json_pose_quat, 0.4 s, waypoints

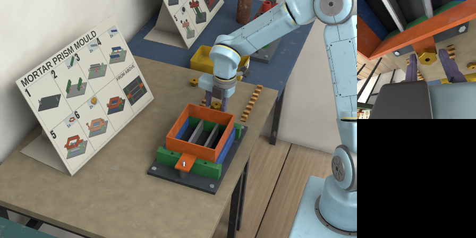R 476 -148 877, 0 0 -100, 98 -18 0, 42. Camera 102 1130 1893, 29 -72 -63, -92 -39 2
{"arm": {"position": [0.476, -0.148, 0.877], "rotation": [0.002, 0.768, 0.640, 0.001], "gripper": 0.042}}

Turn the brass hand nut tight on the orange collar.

{"arm": {"position": [0.481, -0.164, 0.877], "rotation": [0.003, 0.441, 0.898, 0.001]}}
